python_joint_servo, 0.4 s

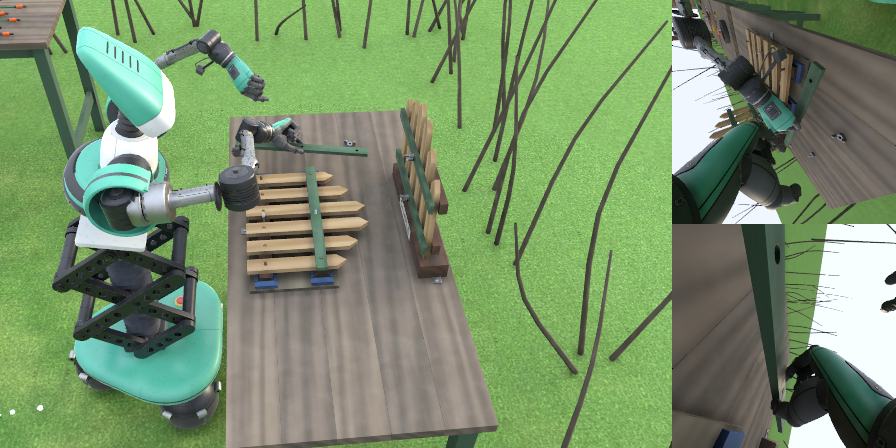R joints 110 3 -102 97 33 -56 20, 538 196 71, 79 -12 -61, 15 99 0, 14, tips 15 27 124, 15 67 126, 7 44 68, -10 40 60, -21 40 54. L joints -24 69 69 138 97 -70 -76, 432 328 198, 79 24 -57, -12 96 25, 33, tips 15 -14 124, 15 -79 125, 7 -43 74, -10 -40 66, -21 -39 59. Torso joints 174. Base. Camera 452 -1496 1405, 9 70 -70, 99 -10 2
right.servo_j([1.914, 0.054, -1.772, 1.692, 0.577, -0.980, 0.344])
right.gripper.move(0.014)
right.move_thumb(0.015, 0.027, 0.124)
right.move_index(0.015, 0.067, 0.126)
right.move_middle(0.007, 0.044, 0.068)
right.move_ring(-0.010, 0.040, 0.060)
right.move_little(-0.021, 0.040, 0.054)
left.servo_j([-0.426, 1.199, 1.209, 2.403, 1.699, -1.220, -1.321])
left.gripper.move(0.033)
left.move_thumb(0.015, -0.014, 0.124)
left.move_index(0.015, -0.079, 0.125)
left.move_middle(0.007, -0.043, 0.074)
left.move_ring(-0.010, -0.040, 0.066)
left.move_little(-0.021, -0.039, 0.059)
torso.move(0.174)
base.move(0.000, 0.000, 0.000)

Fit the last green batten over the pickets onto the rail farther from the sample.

right.servo_j([1.999, 0.090, -1.727, 1.850, 0.646, -1.333, 0.509])
right.gripper.move(0.000)
right.move_thumb(0.016, 0.042, 0.120)
right.move_index(0.018, 0.052, 0.122)
right.move_middle(0.007, 0.044, 0.064)
right.move_ring(-0.010, 0.041, 0.057)
right.move_little(-0.021, 0.041, 0.052)
left.move_thumb(0.015, -0.013, 0.124)
left.move_middle(0.007, -0.043, 0.073)
left.move_ring(-0.010, -0.041, 0.066)
left.move_little(-0.021, -0.040, 0.060)
